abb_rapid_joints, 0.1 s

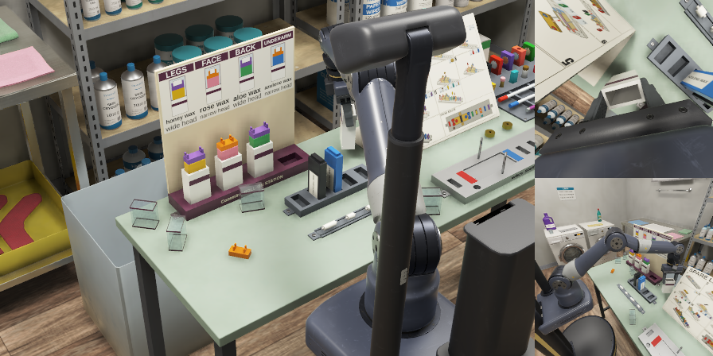R joints 26 62 36 -10 84 99, 610 -313 128, -10 -15 -98, -83 56 0, 57. Torso joints 510. Base. Camera -764 875 1245, 67 -45 -59, -57 -82 -2
MoveAbsJ [26.0,61.8,35.9,-10.4,83.8,99.3], vmax, fine, tool0;
g_MoveTo 57.5;
Set_torso [509.9];
Set_base [0.0,0.0,0.0];

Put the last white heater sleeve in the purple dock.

MoveAbsJ [27.2,54.4,45.5,-11.1,80.5,89.7], vmax, fine, tool0;
g_MoveTo 49.4;
